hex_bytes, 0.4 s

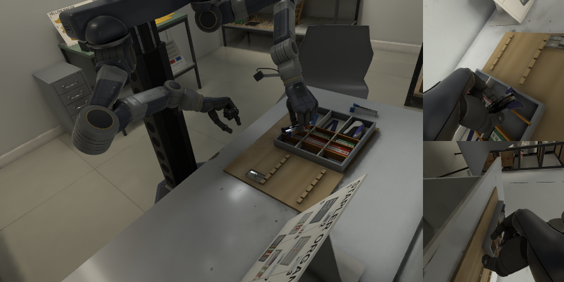R -14 565 797, 54 71 -46, 69 -5 73, 18, tips 15 24 124, 15 70 125, 6 44 74, -10 40 66, -21 39 60. L 189 564 745, 1 100 0, -28 0 96, 10, tips 15 -27 125, 15 -60 126, 7 -44 69, -10 -41 61, -21 -40 56. Base. Camera 1397, -10 61 79, 99 16 0

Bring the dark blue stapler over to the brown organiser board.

800800800800800800D0C800800800800800800800800800800800800800800800B207FB81D7F0807EBAFFF800800800800800800800800800800800800800800800800800800
